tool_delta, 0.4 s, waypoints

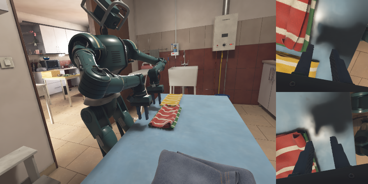R 6 327 693, 8 100 -3, -91 8 40, 31. L 111 329 923, 8 100 -2, -91 8 40, 31. Base. Camera 1172, -2 25 97, 100 8 0

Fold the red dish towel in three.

R565494434502500500500 L441494434502500500500 B500500500
